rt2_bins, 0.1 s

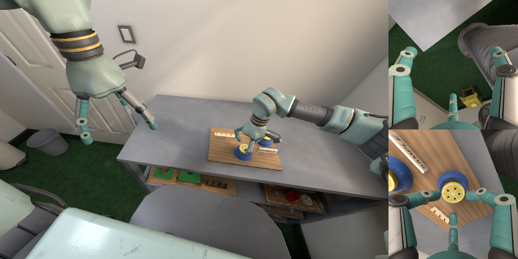R 495 -141 941, 0 1 -100, -45 89 1, 52, tips 0 -35 137, 29 17 136, -29 17 137. L 294 245 1206, 0 0 -100, 0 -100 0, 142, tips 0 82 147, 71 -41 147, -71 -41 147. Base. Camera 102 17 1431, 66 15 -74, 22 -98 0

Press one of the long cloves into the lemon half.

0 137 141 127 127 128 130 194 128 128 128 127 127 128 129 127 128 128 128 128 128 128 128 0 128 128 128 128 128 128 128 128 128 128 128 128
